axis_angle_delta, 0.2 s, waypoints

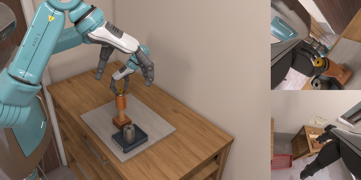R 532 -196 674, 0 0 -100, 100 0 0, 96, tips 15 -12 123, 21 106 124, 4 106 125. L 418 340 249, 0 -1 -100, 88 47 0, 27, tips 16 -26 124, 24 -68 126, 6 -68 125. Base. Camera 626 -704 1005, -10 81 -58, 99 12 -1

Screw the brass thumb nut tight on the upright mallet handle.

right position: 0.0 0.0 -0.1; rotation: -0.43 -0.90 -0.01 0.1
left rotation: 0.01 0.01 1.00 34.6; gripper: 3.9; thumb: 0.0 0.7 0.0; index: 0.0 -0.5 0.0; middle: 0.0 -0.5 0.0
base: -0.1 0.0 0.0
